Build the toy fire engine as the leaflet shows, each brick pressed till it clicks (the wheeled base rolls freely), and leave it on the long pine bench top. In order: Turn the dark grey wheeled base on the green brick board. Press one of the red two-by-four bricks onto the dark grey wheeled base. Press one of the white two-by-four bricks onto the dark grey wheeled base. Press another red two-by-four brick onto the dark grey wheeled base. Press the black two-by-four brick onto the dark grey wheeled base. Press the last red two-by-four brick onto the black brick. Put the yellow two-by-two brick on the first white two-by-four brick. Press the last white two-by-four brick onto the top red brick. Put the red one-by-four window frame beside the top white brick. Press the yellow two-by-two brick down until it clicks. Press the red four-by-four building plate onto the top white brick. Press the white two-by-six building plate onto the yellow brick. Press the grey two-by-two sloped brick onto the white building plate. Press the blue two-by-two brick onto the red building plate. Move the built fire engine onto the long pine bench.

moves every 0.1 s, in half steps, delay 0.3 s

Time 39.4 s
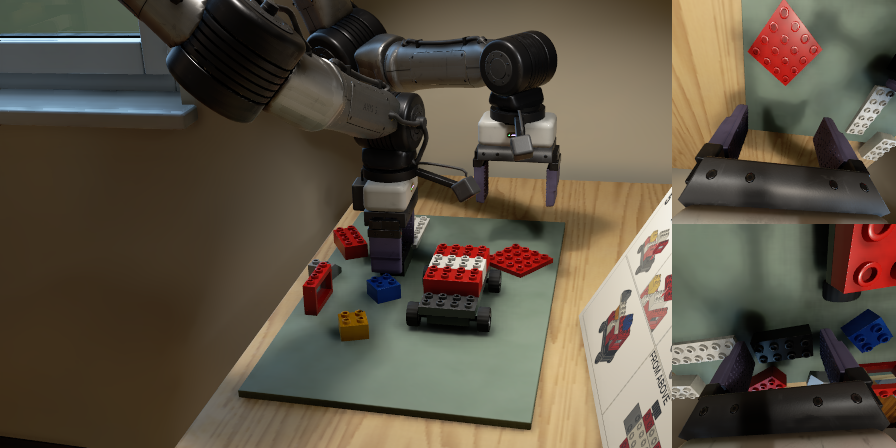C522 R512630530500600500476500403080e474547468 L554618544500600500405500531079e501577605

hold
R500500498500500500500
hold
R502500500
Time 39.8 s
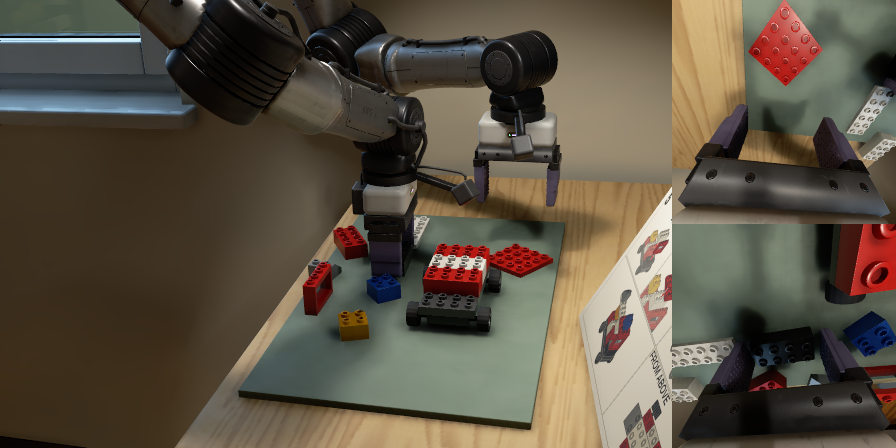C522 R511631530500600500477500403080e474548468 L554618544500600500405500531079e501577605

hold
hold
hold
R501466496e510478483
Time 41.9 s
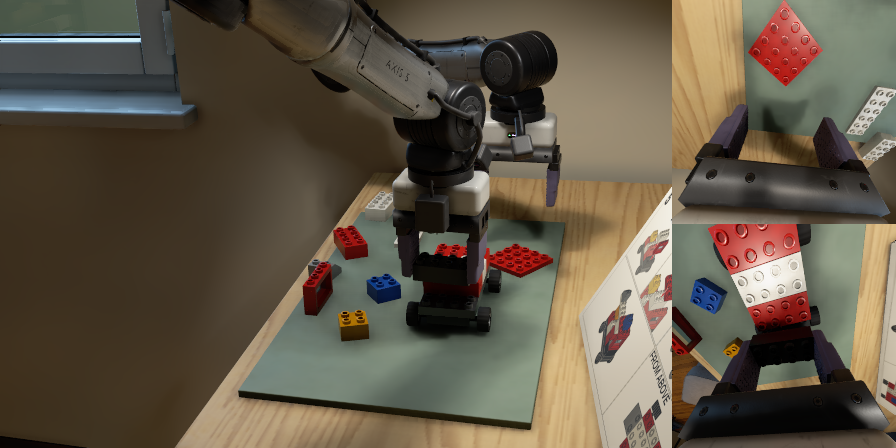C522 R524616486500600500595500468063e474521443 L554618544500600500405500531079e501577605

hold
R501510504 L471502499500514500500
R500520506e507508513 L436502500500532500500
R498526507 L398506503500550500500
R499522502 L377506504500562500500
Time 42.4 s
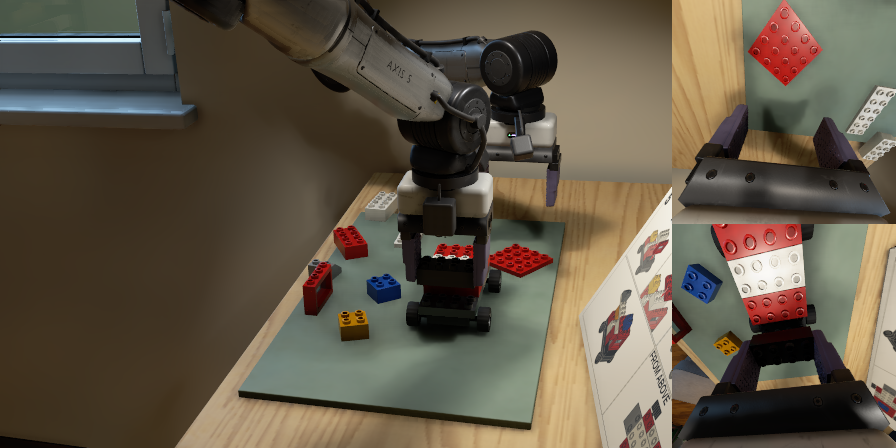C522 R524616485500600500596500473063e473521443 L554618544500600500405500531079e501577605

R500518500 L367508503500568500500e456512553
R500512502 L366506501500570502500e459508548
R501508504 L367506503500570502500e465504542
R502506501 L373506504500566502500
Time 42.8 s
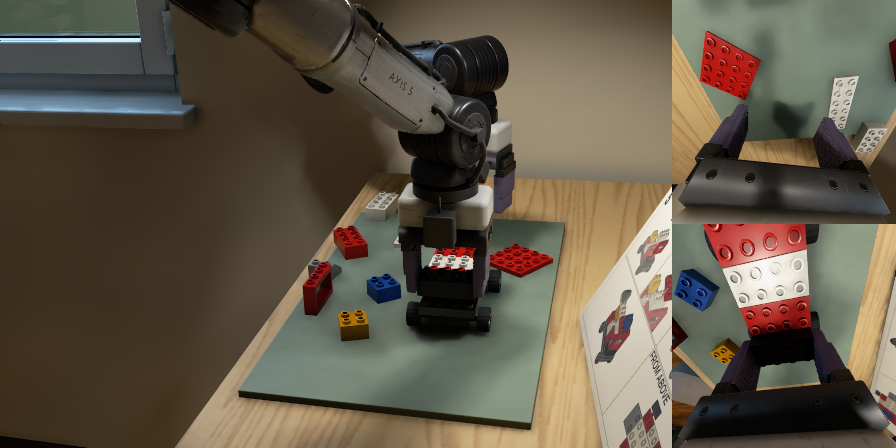C522 R524620486500600500596500473063e474523445 L535618544501600500420501560079e494580614

L397506501500554500500
L426504500500538500500
L463502499500520500500
L488500501
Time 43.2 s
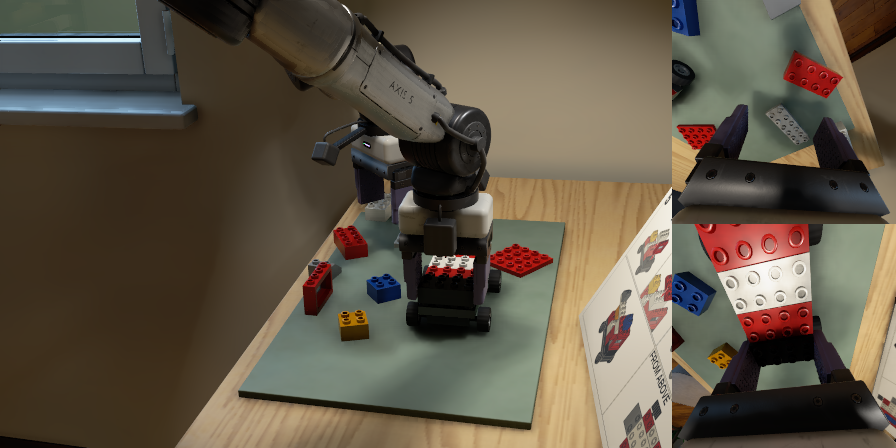C522 R524622486500600500596500473063e475525447 L508620545500600500458500591079e486581623

L500500500
L500500500500500502500
hold
hold
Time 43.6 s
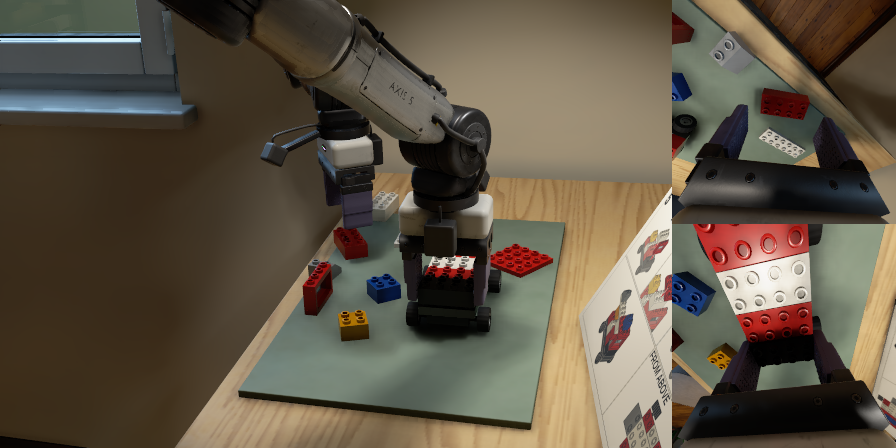C522 R524623486500600500596500473063e475525447 L498620545501600500475500597079e485581626

hold
R500506500 L500526500
R500510500 L500550500
R500514498 L498556500
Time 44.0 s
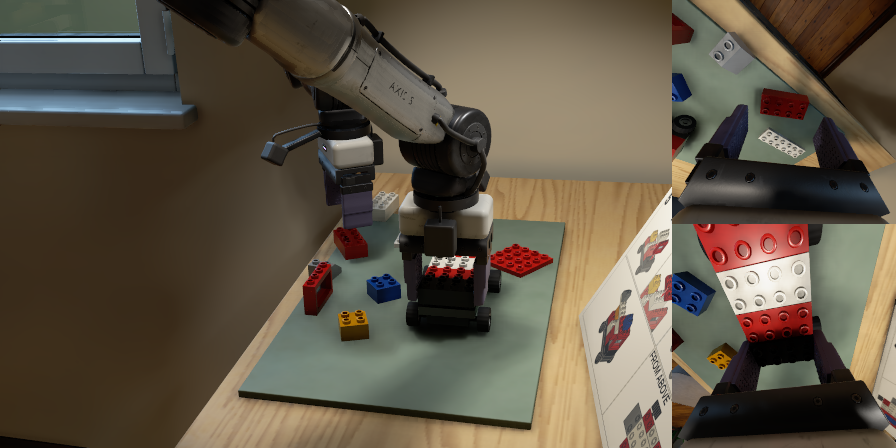C522 R524623486500600500596500473063e475525447 L498620545500600500475500597079e485581625

R500518498 L500544500500500500470
R500522498 L500526500
R500524498
L500500502
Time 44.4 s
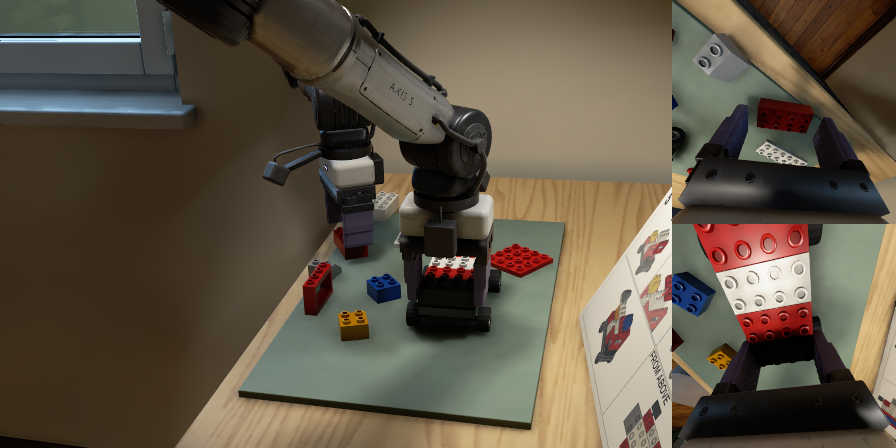C522 R524623486500600501596500473063e474525447 L497628545500600500475499597079e484581626

hold
hold
hold
R500520498
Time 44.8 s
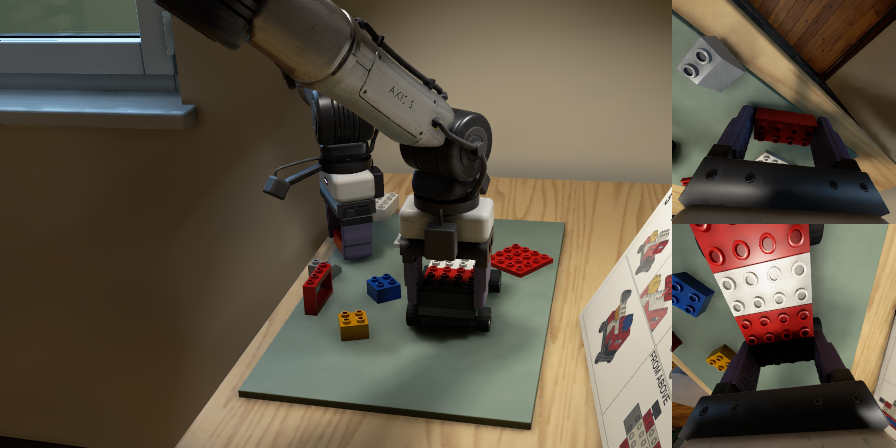C522 R524623486500600501596500473063e474526447 L497632545500600500475500597065e484581625

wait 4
L500498502
hold
hold
hold
R500510500
R500502500500500498514
hold
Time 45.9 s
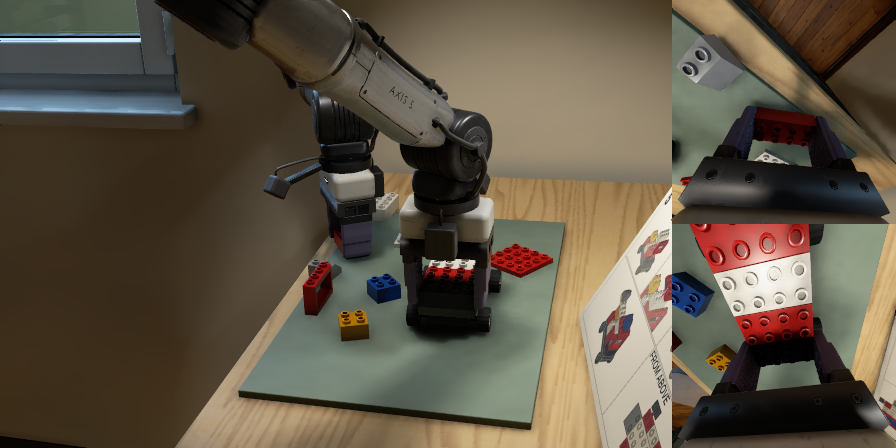C522 R524623486500600501596500473063e474526447 L497631545500600500475500597062e484581626

R500500500
hold
R500500502500500500500
hold
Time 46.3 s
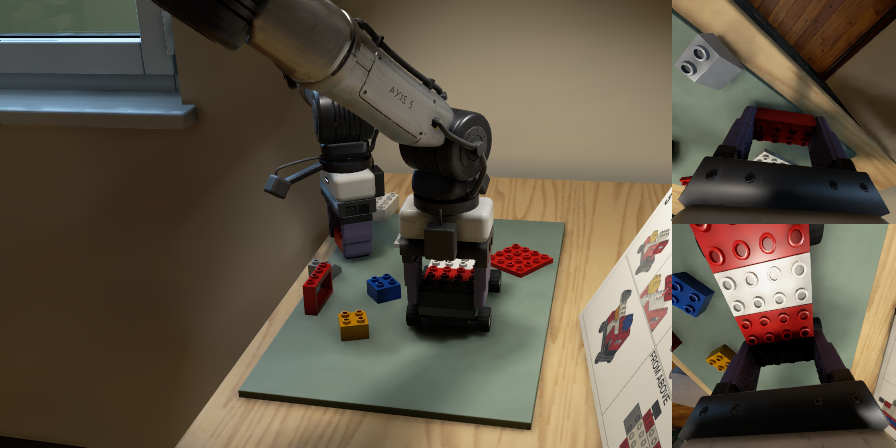C522 R524623486500600500596500473063e474526447 L497631545500600500475500597062e484581626

hold
hold
hold
hold
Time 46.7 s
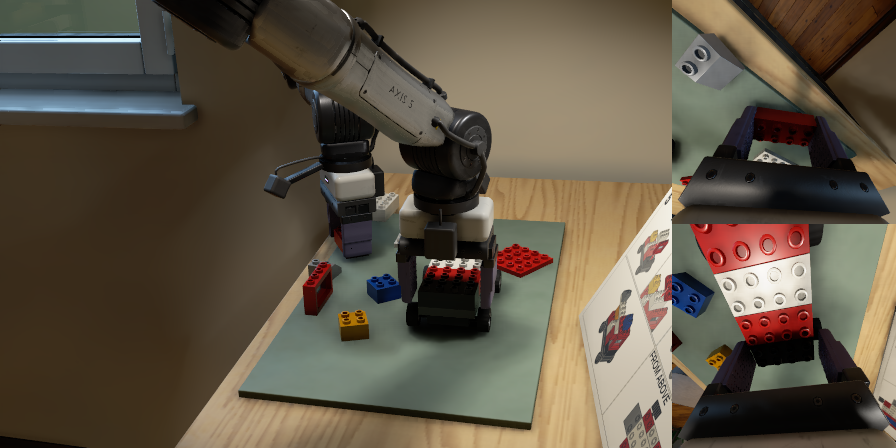C522 R525623486500600500596500473077e474526447 L497631545500600500475500597062e484581626

R500496500
R498474500
R490452501500498500500 L502494500
R457448501500490500500e486456462 L503468497e500502500
R416460501498480500471e471458452 L508440490500496498500e504502491
R387480504500474500500e460472450 L519430462500478500500e503508456
R378494506500474502500e451492453 L538436430500458500500
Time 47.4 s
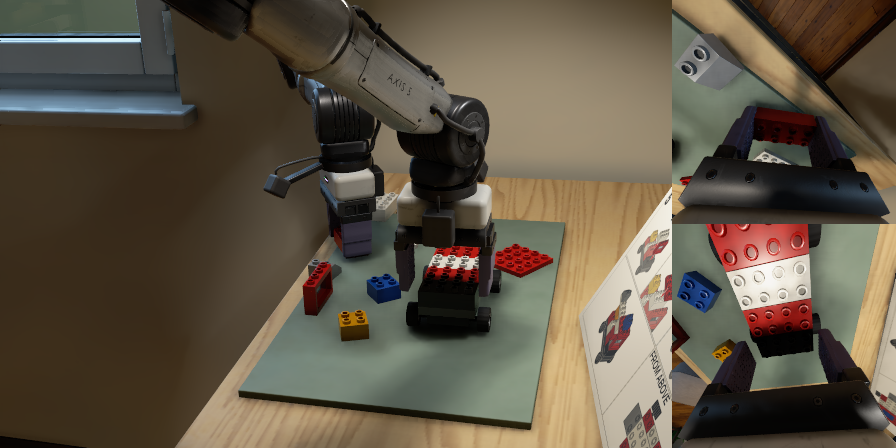C522 R524618486500600500596500473077e474522444 L498631545500600500475500597062e484581626

R379504504500476502500e437520454 L555460401500442500500
R386510504500478500500e436528461 L565484391500434500500
R409522507500480500500e455528478 L566498386500432500500
R441528505500484502500e469530491 L568498386500432498500
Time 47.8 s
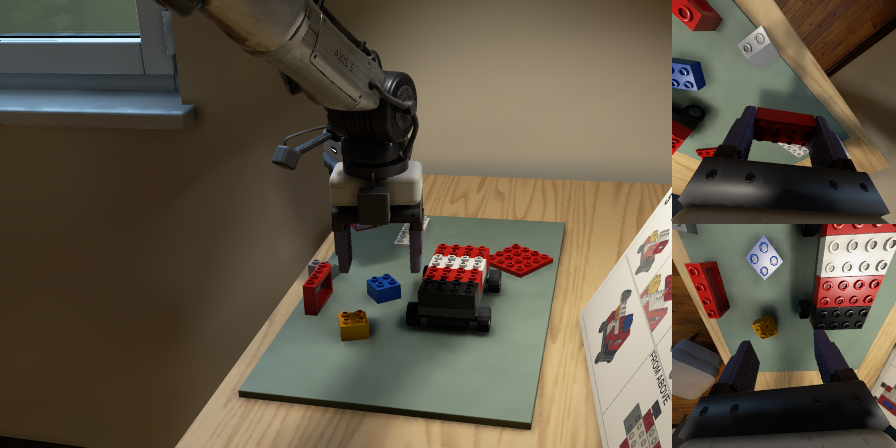C522 R503613487500600500599500489063e466516434 L502618538500600500461500592062e484582617

R474522503e481524497 L570498385500432498500
L565498392500436498500
L550498413500448498500
L536500439500464498500e523466438
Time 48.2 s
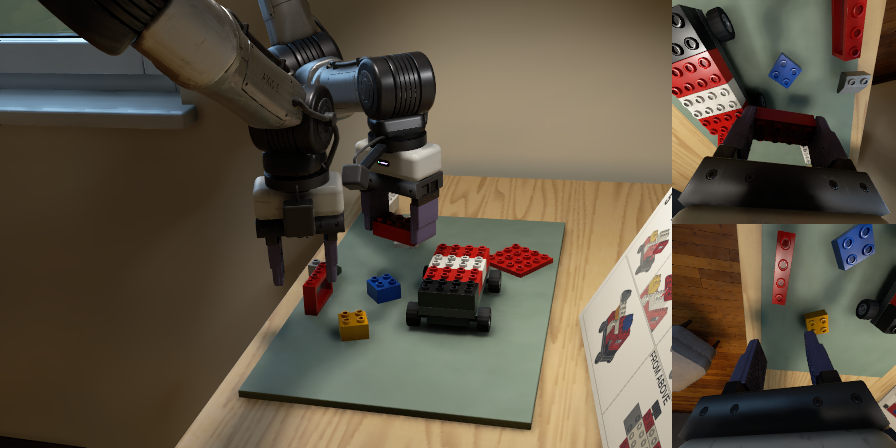C522 R484616489500600500600500503048e456522429 L515616514499600500422499563062e485581589

L519502470500480498500e520480472
hold
L500502500
hold
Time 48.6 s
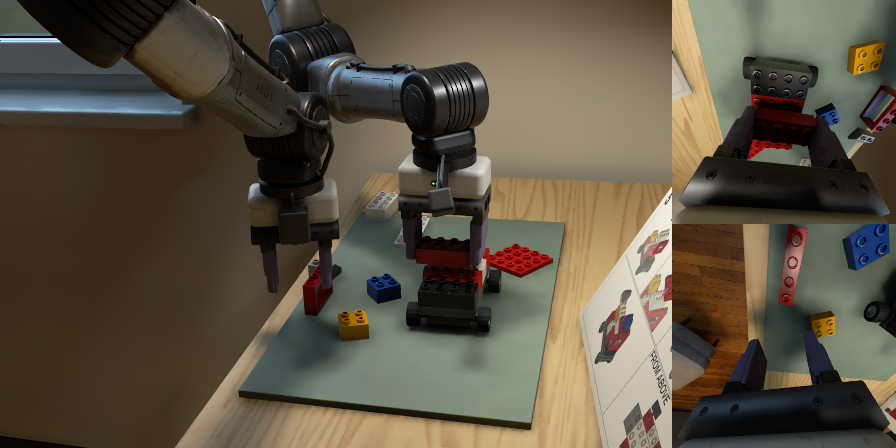C522 R483617488500600500600500504048e455524429 L526615496500600500405500530062e489573569

hold
L500506500
L500512502
L500512502
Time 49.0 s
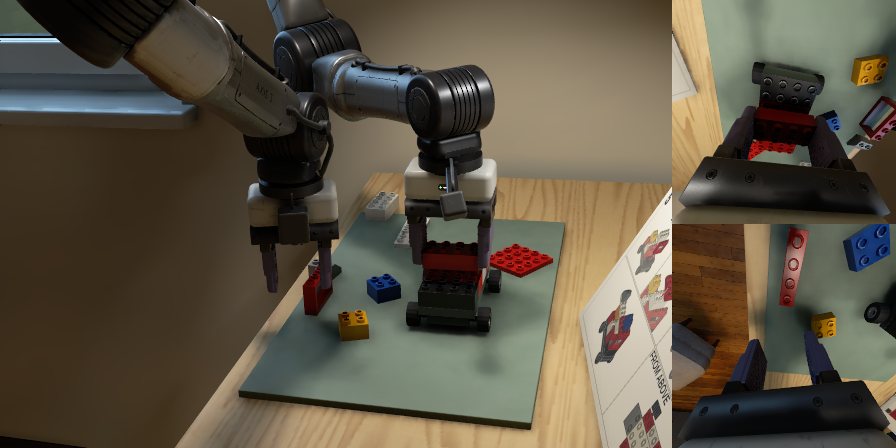C522 R483618489500600500600500504048e455524429 L527616495500600500404500527062e490572568

L500508502
L500504500
hold
hold
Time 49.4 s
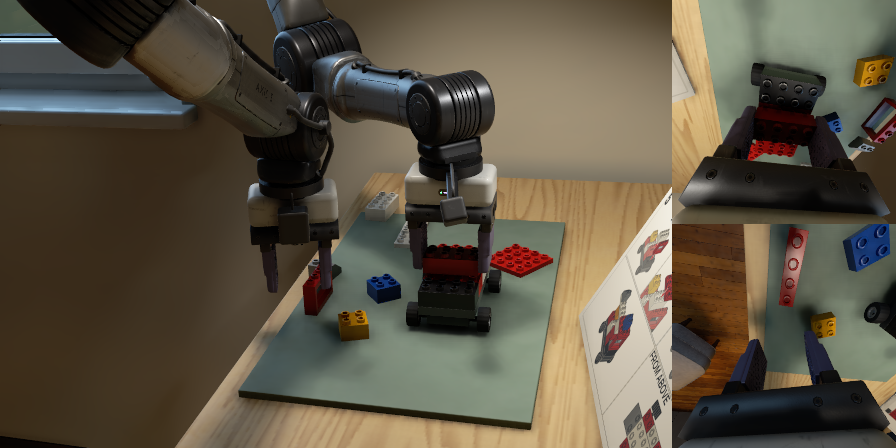C522 R483618489500600500600500504048e455524429 L527617495500600500404500527062e490572568

hold
L500502500500496500500
hold
L502502500500504500500
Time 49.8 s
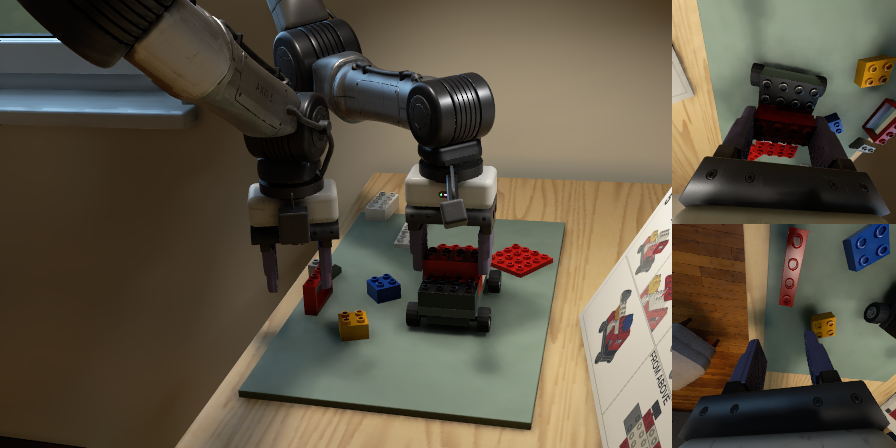C522 R483618489500600500600500504048e455524429 L527618495500600500404500527062e490572568

L502502500500510500500
L500502502
L499502502500498500500
hold
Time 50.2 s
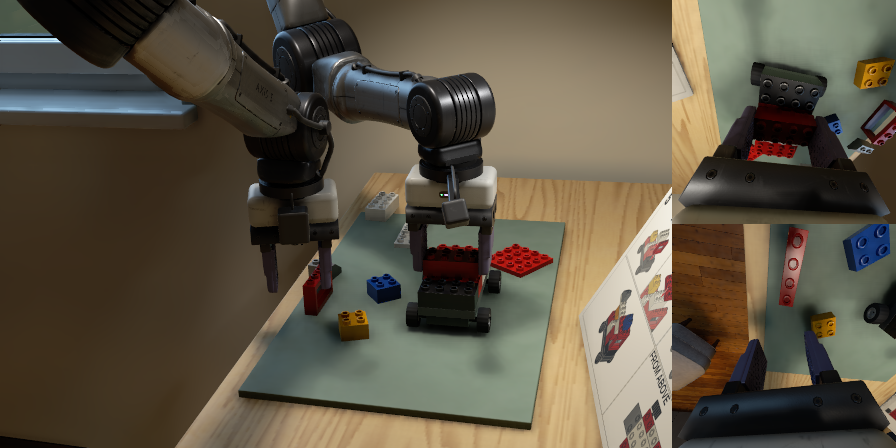C522 R483618489500600500600500504048e455524429 L527618495500600500404500527062e490572568

hold
hold
hold
L500498500
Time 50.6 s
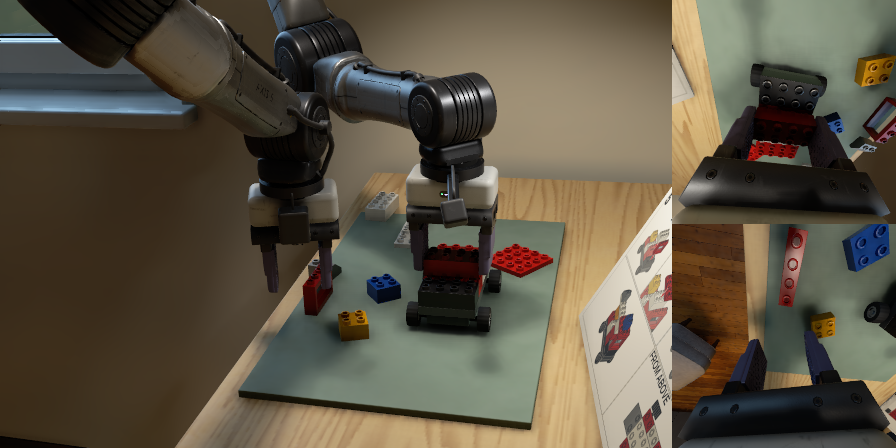C522 R483618489500600500600500504048e455524429 L527618495500600500404500528062e490572568

L500496500
L500494498500498498500
hold
L500502498
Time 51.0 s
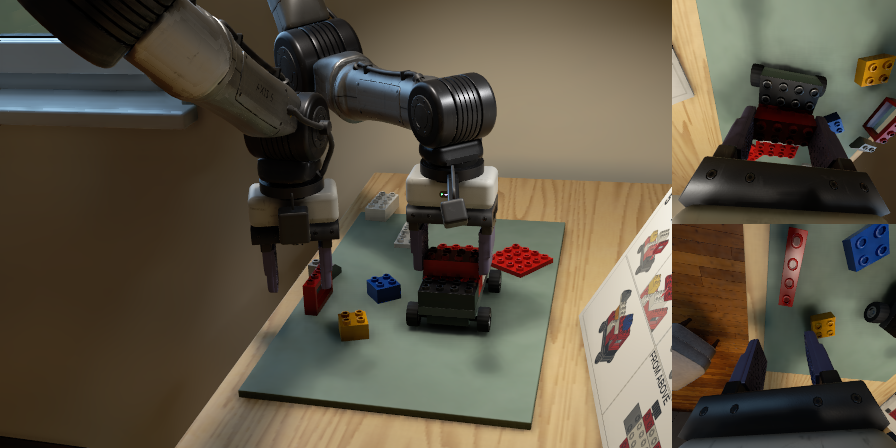C522 R483618489500600500600500504048e455524429 L527618495500600500404500528062e490572568

L500506500
hold
L500502500
hold
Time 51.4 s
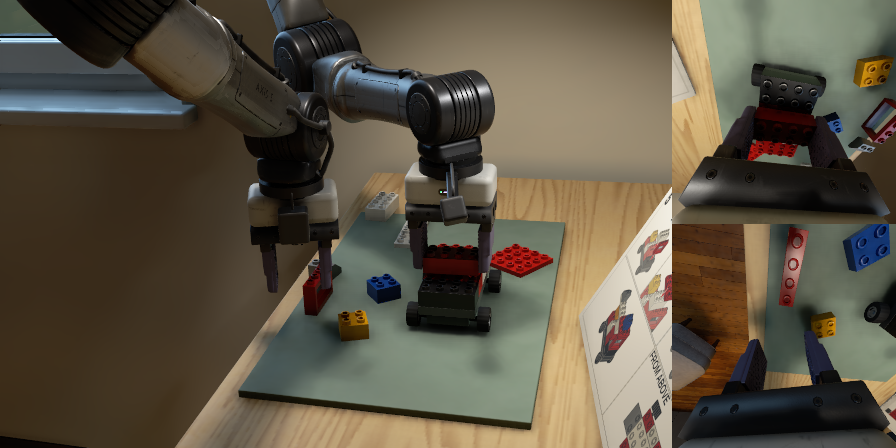C522 R483618489500600500600500504048e455524429 L527617495500600500404500527062e490572568

hold
hold
hold
hold
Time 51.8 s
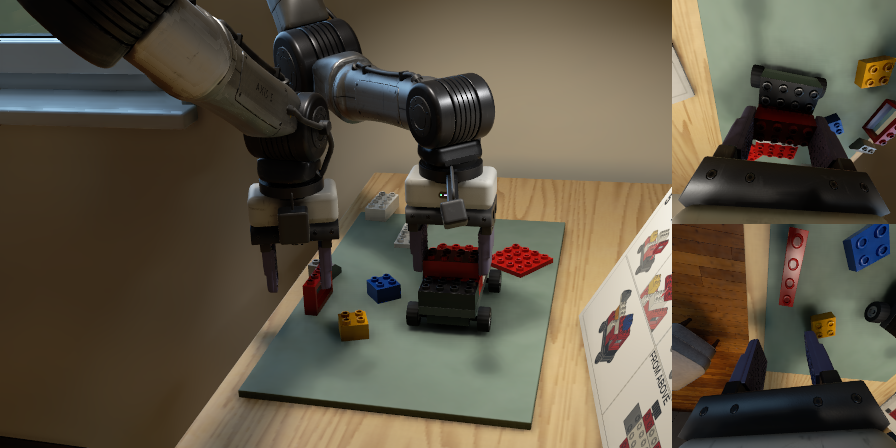C522 R483618489500600500600500504048e455524429 L527618495500600500404500527062e490572568

L500502498
hold
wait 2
L500506502
L501510504
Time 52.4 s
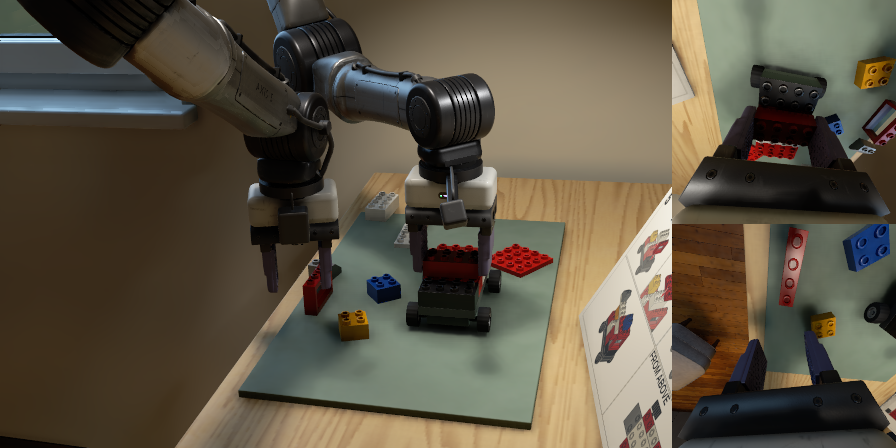C522 R483618489500600500600500504048e455524429 L527618494500600500404500527062e490572568

L501514504
L501518506
L501522506502500500500
L502526508
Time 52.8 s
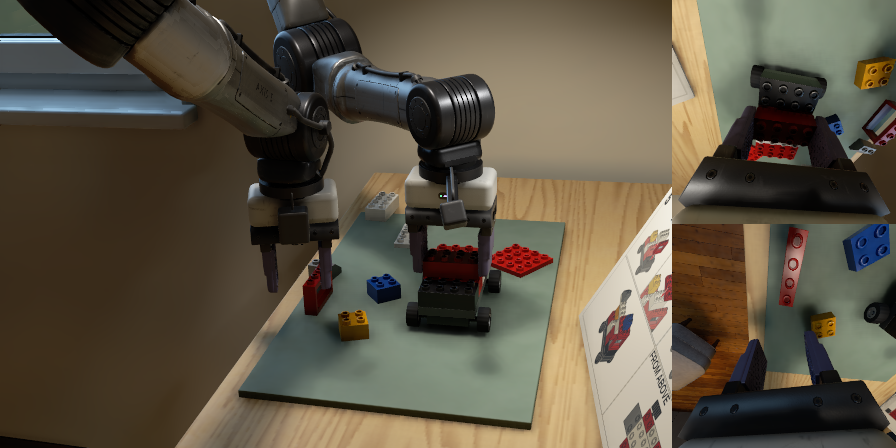C522 R483618489500600500600500504048e455524429 L527618494500600500404500527062e490572568

R500500500
hold
hold
hold
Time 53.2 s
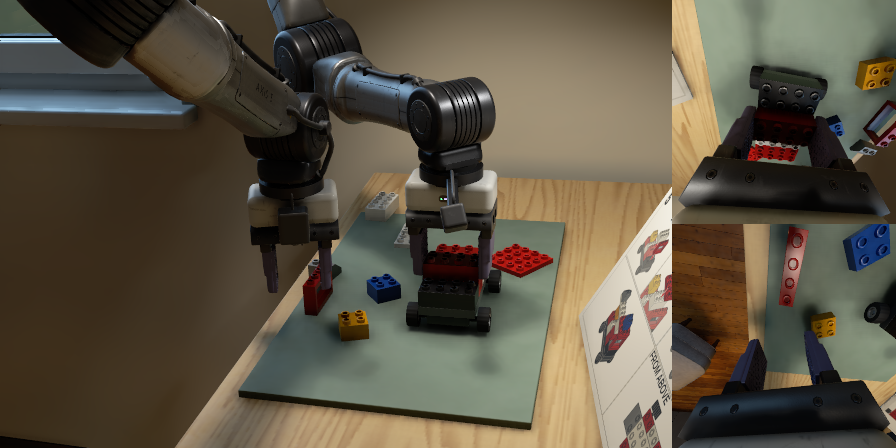C522 R483618489500600500600500504048e455524429 L527619494500600500404500527062e490572568

L501512504
L500504502500500500514
L500502502
L500500500
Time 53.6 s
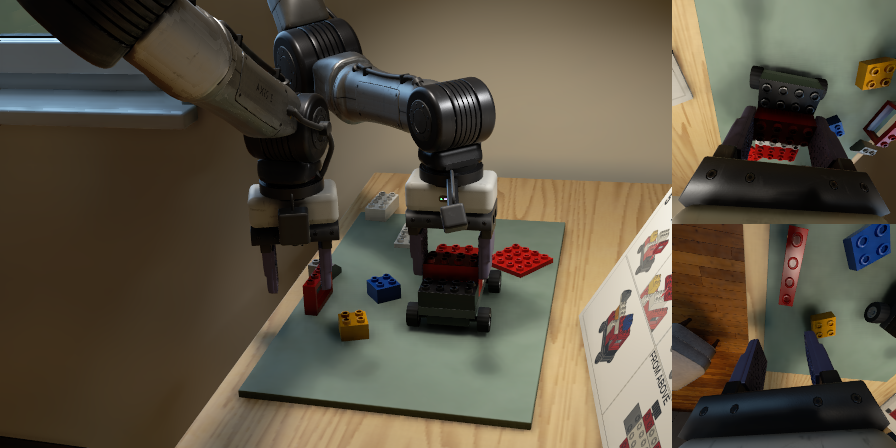C522 R483618488500600500600500504048e455524429 L527619494500600500404500527062e490572568

hold
hold
hold
hold
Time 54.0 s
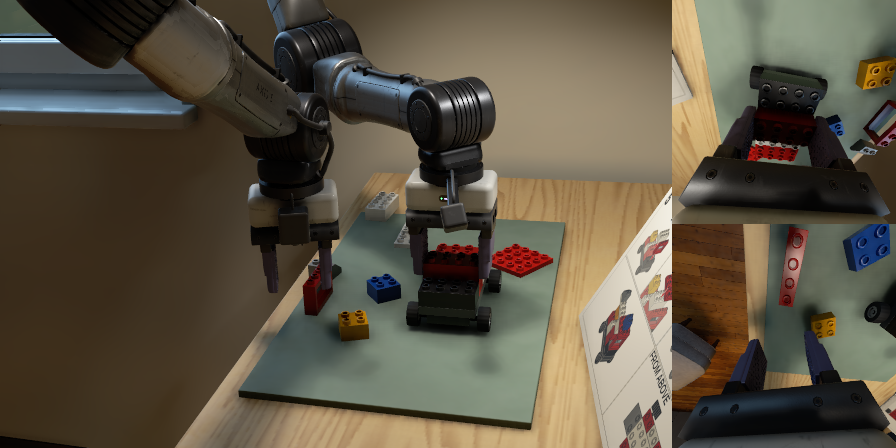C522 R483618489500600500600500504048e455524429 L527619495500600500404500527063e490572568

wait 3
L500496500
L500478500
R504502499 L500462506500496500503
R530506495500496498500 L491464539500480500500
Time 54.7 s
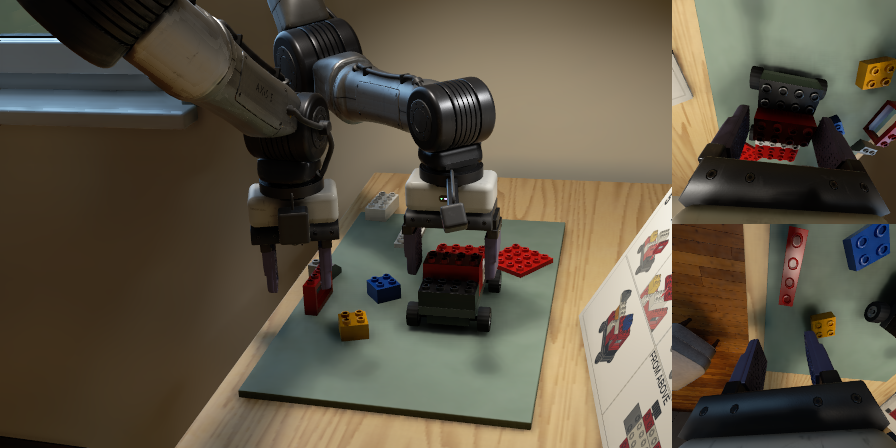C522 R483618489500600500600500504048e455523429 L527619494500600500404500527076e490572568

R558510491500494500500 L483478579500460500500
R568512493500494500500 L477492611500446500500
R563510494500494500500 L474498626500436500500
R537506493 L472502631502432501500
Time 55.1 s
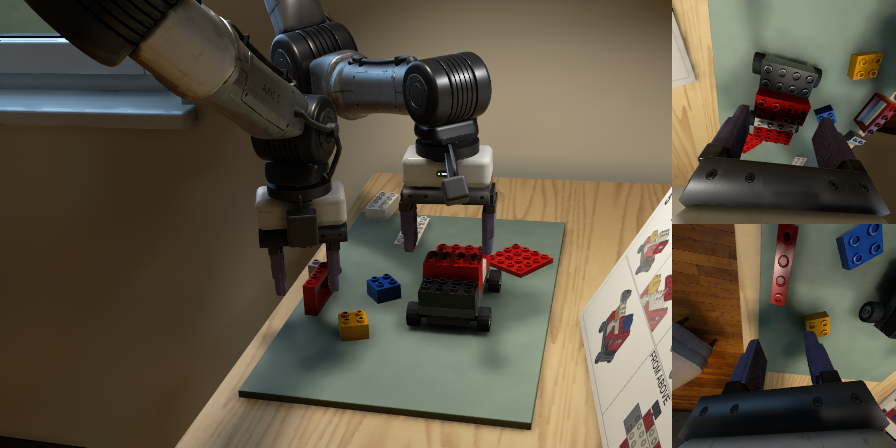C522 R487618487500600500600500506048e456524429 L526612499500600499402500518076e489574570

R514502497 L472504633502432501500e412528576
L472502633502432500500
R500500500 L470502634502432500500
L472502633502432501500
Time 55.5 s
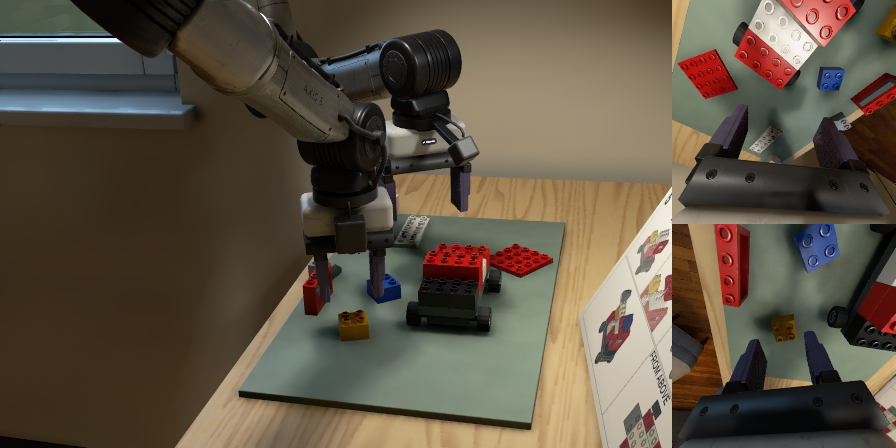C522 R497620486500600500600500509048e462523433 L521611522500600499402500479079e475583587

L472502633500432502500
L473502629500434500500
L473504622502438500500
L479516594502452500500
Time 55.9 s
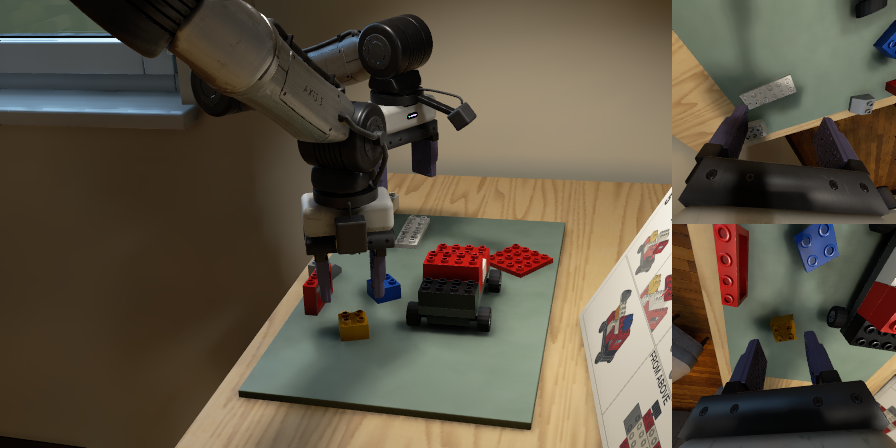C522 R498620486500600500600500509048e462523433 L515611552500600500428500431079e456585602

L486528559502468500500
L495540528
L498544509
L500530502500500500500
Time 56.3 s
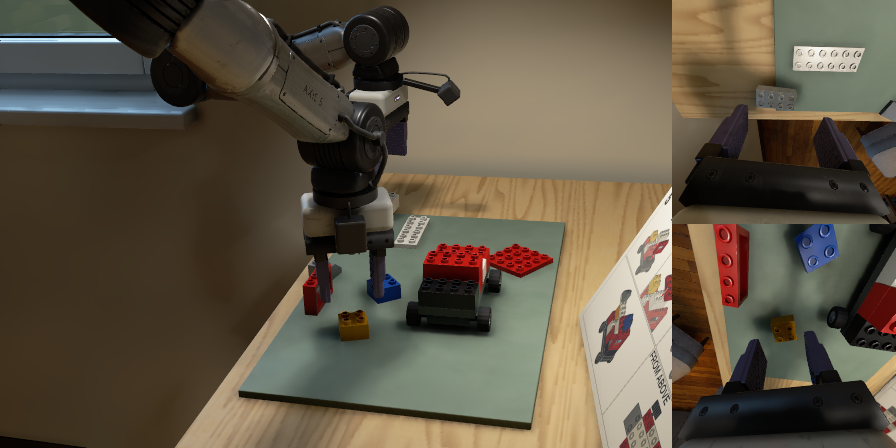C522 R497620486500600500600500509048e462523433 L511612573500600500457500410079e440583611

hold
hold
hold
R500526500
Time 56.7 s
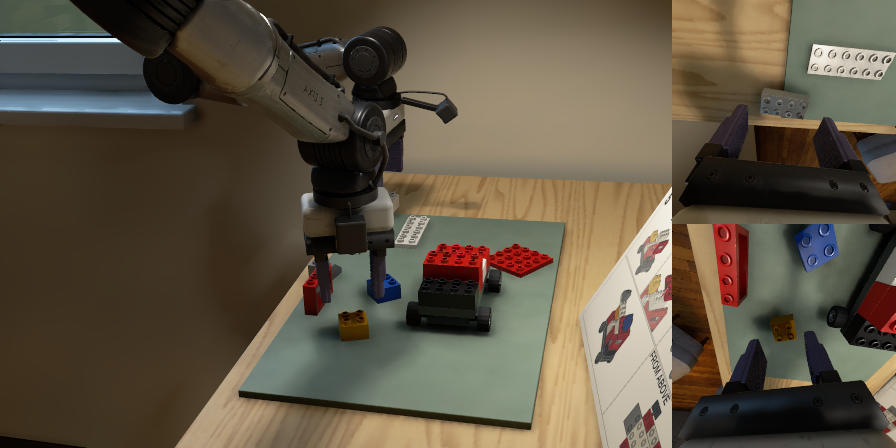C522 R498620486500600500600500509048e462523433 L510620577500600500463500407079e437582613

R500550500
R498556500500498500500
R500544500
R500526498
R500510500
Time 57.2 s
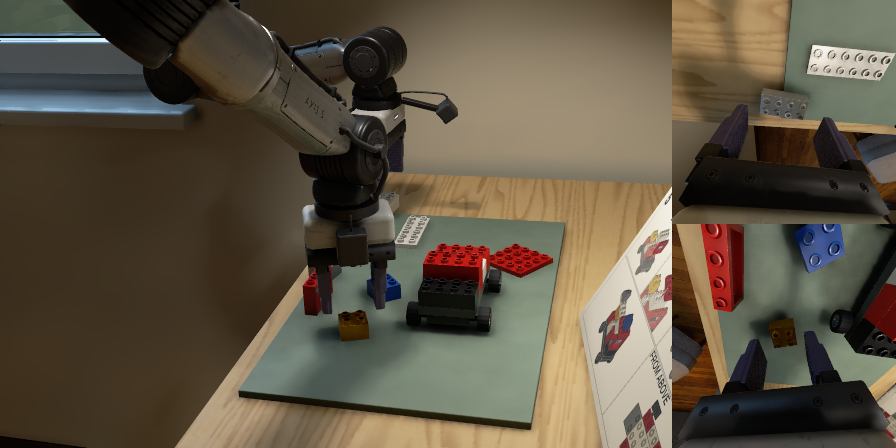C522 R498625486500600500600500509048e462527435 L510620577500600500463500407079e437582613

hold
R500500500500500500470
hold
hold
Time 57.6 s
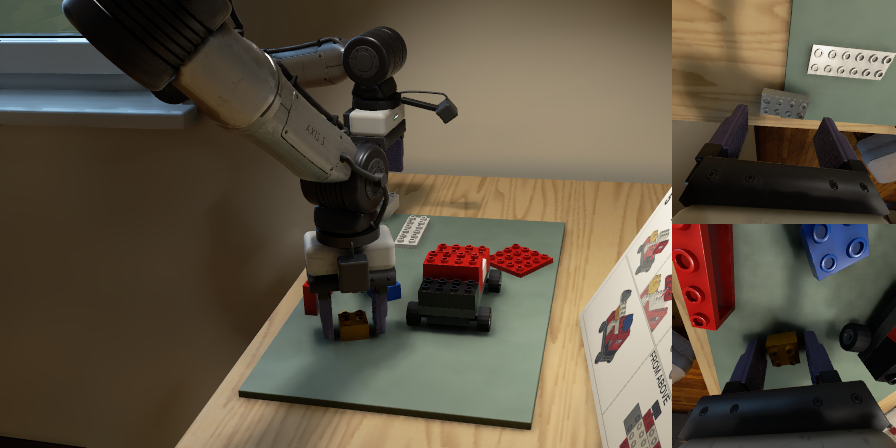C522 R498631486500600500600500510048e462531437 L510620577500600500463500407079e437582613

hold
hold
hold
hold
hold
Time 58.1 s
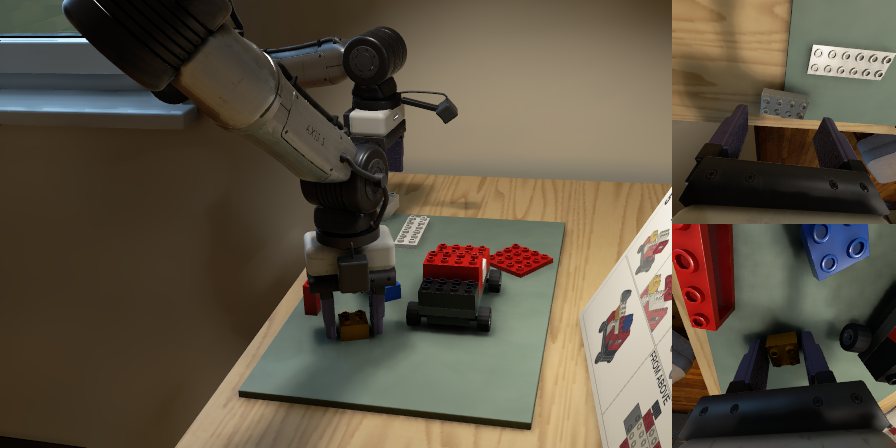C522 R498631486500600500600500510037e462531437 L510620577500600500463500407079e437582613

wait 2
R500464502e503472489
R505428503500502500500e505450478
R526400514500506500500e516440483
R547400531500512500500e532448502
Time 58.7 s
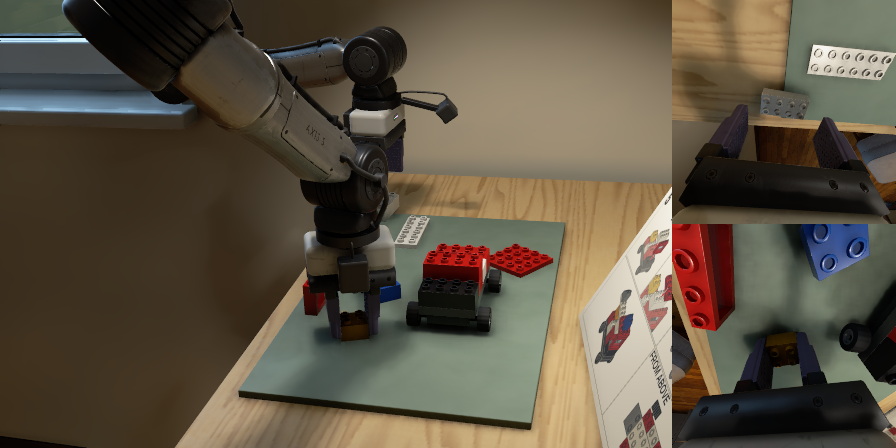C522 R498631486500600500600500510031e462531437 L510620577500600500463500407079e437582613

R578428556500524500500e552472534
R601466573500534500500e566502566
R612494583500536500500e572524587
R607508580500534500500e565530595
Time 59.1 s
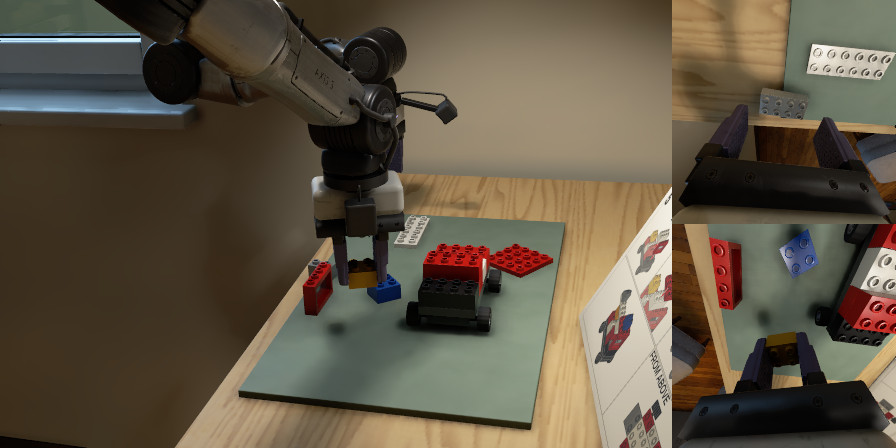C522 R502614489500600500600500505031e465520434 L510620576500600500463500407079e437582613

R581528560500526500500e546536585
R553538538500518498500
R523530517500510498500
R507512504
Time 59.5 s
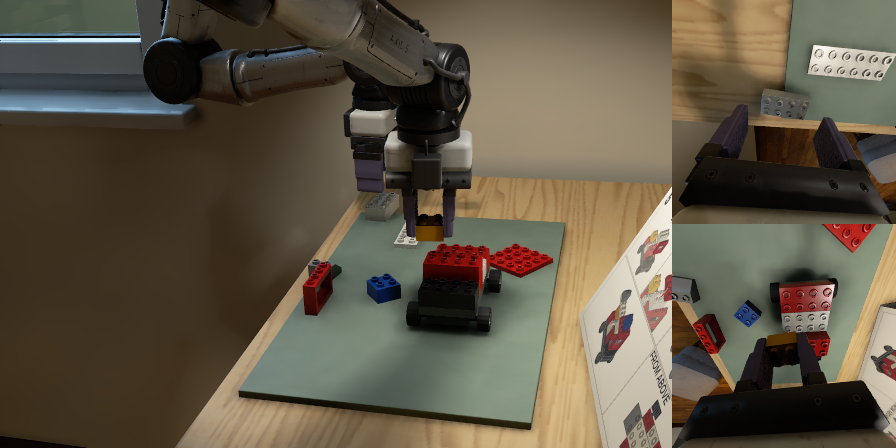C522 R524610505499600500598501481031e479523451 L510620577500600500463500407079e437582613

hold
hold
R500506500
R500512500
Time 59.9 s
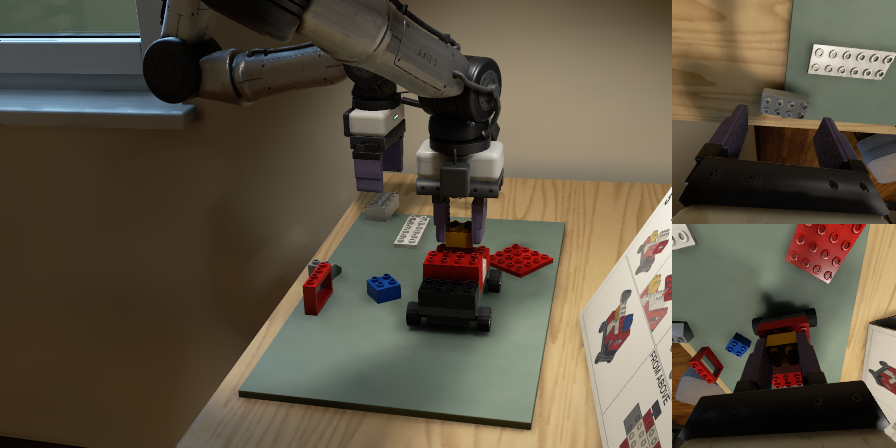C522 R531616510500600499596500472031e482528460 L510620577500600500463500407079e437582613

R500512500
R500510500
hold
hold
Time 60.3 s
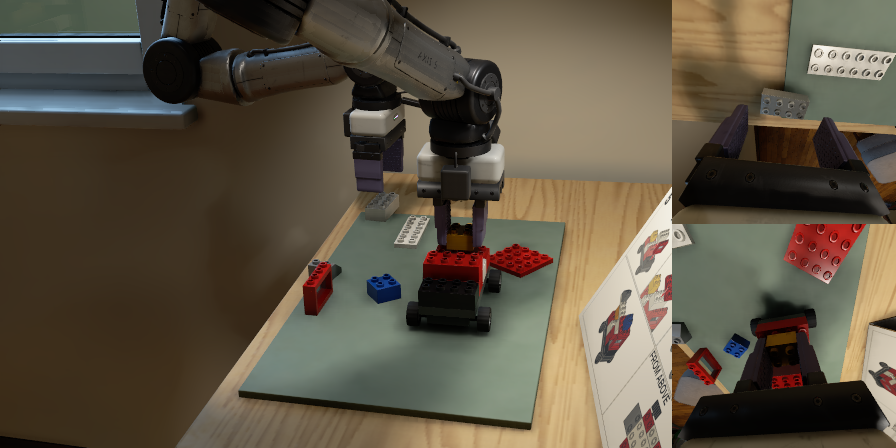C522 R531617510500600500596500473031e482528460 L510620577500600500463500407079e437582613

R500502498
hold
hold
hold
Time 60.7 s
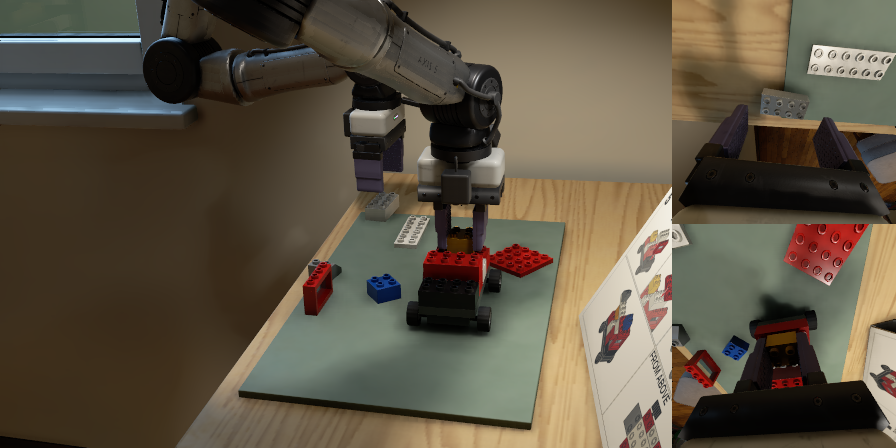C522 R531618510500600500596500473031e482529460 L510620577500600500463500407079e437582613

R500502500500492500500
R498502500500488500500
R498502499500504500500
R498502499500520500500
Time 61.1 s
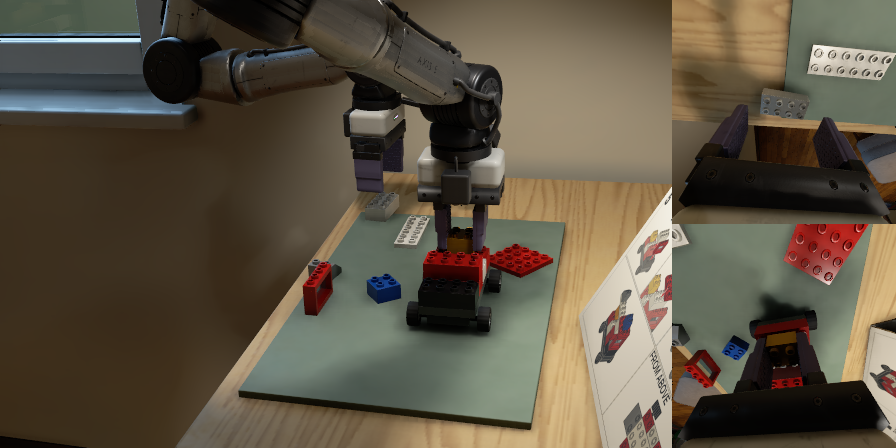C522 R531618510500600500596500473031e482529460 L510620577500600500463500407079e437582613

R498502500500514500500
R500502500500496500500
hold
R500502498500496500500
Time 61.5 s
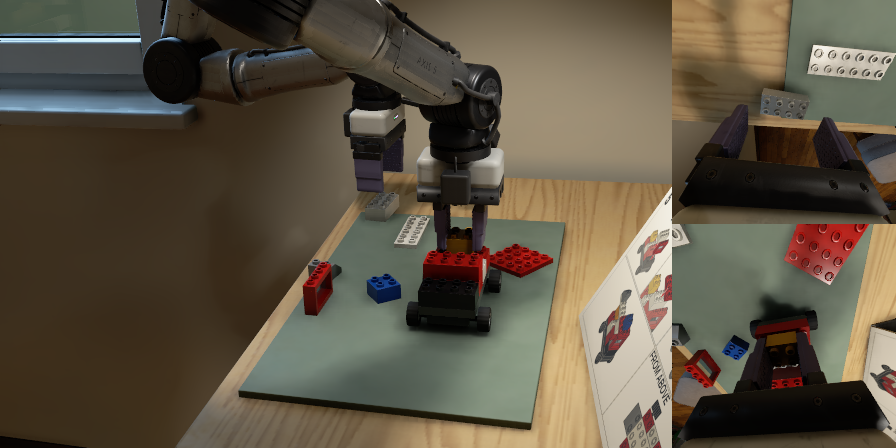C522 R531618510500600500596500471031e482529460 L510620577500600500463500407079e437582613

hold
R500502500
hold
R500500500
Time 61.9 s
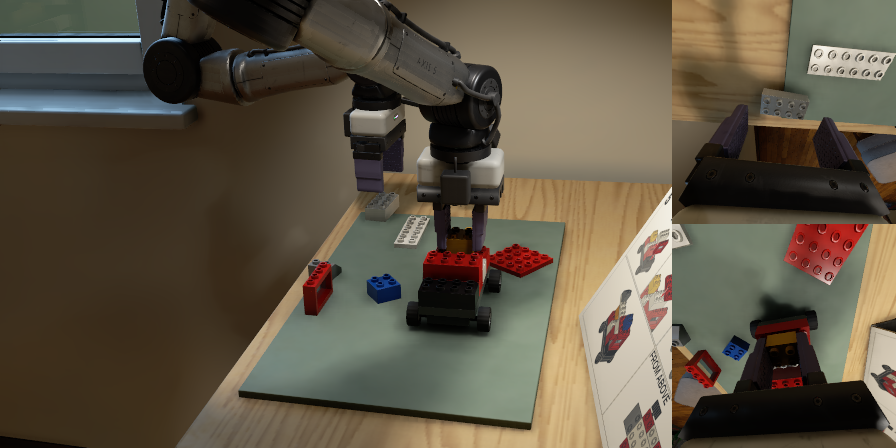C522 R531618510500600500596500472031e482529460 L510620577500600500463500407079e437582613

R500498500
R500496500
hold
R500500500
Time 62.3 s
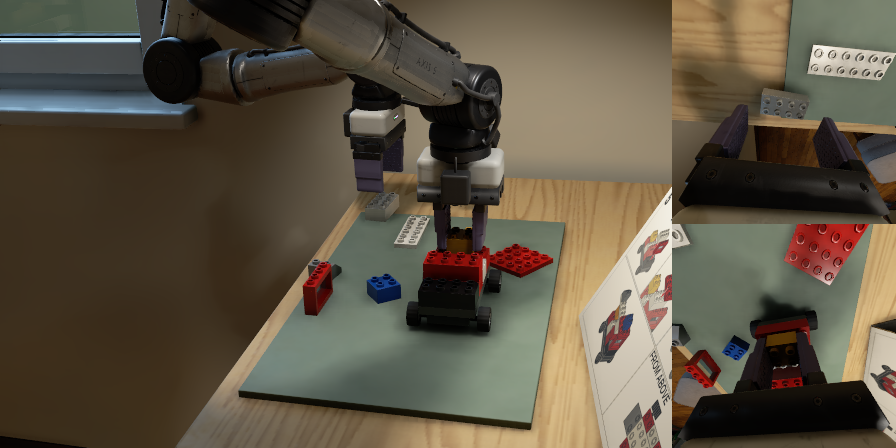C522 R531618510500600500596500473031e482529460 L510620577500600500463500407079e437582613

R500504500
R500506500
hold
hold
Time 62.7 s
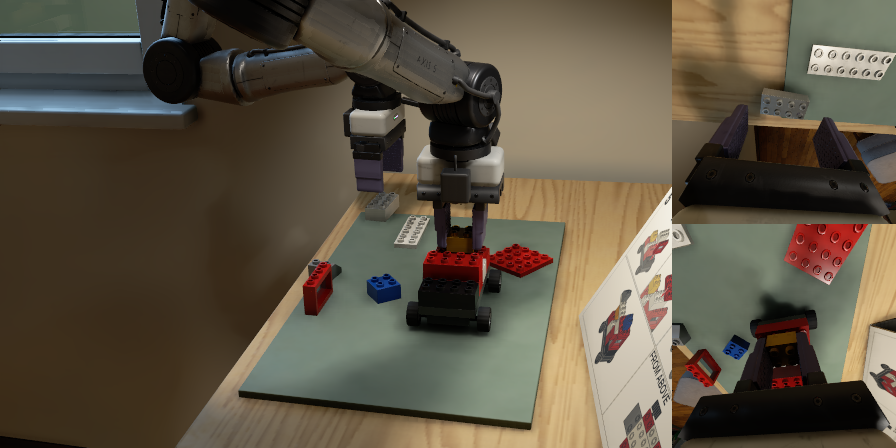C522 R531617510500600500596500473031e482529460 L510620577500600500463500407079e437582613

hold
R500498498
R500496500
R500494502
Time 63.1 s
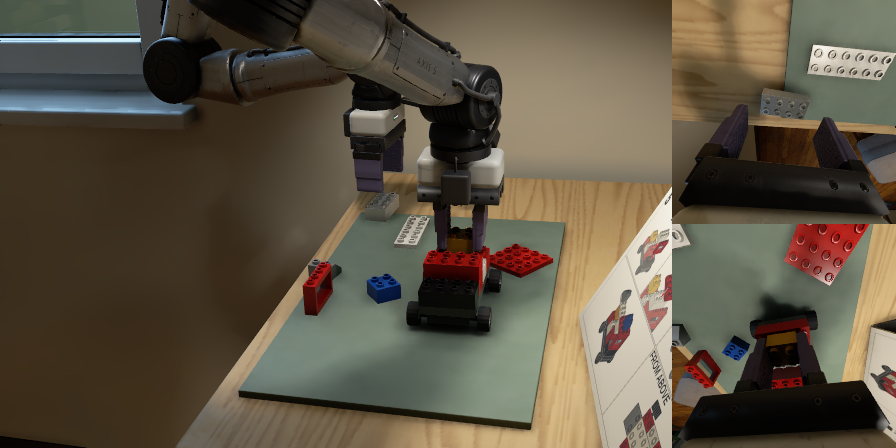C522 R531618510500600500596500473031e482529460 L510620577500600500463500407079e437582613

R500494502
hold
hold
hold
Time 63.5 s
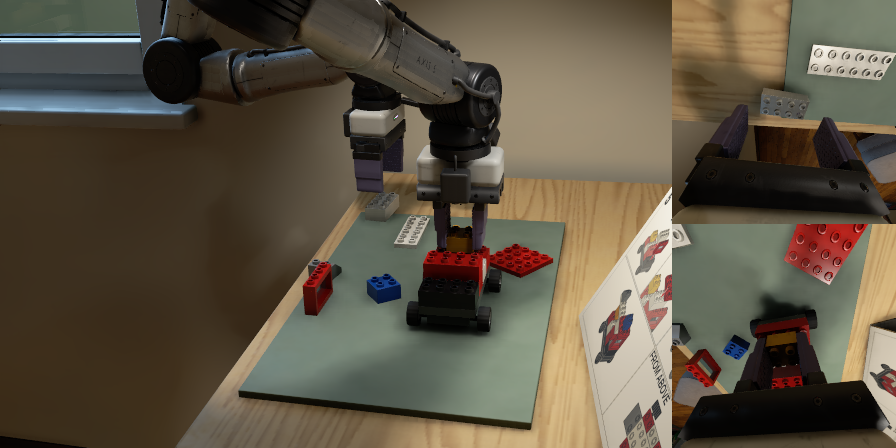C522 R531617510500600500596500473031e482529460 L510620577500600500463500407079e437582613

R500502502
R500504500
R500506500
R500506498
R500504500
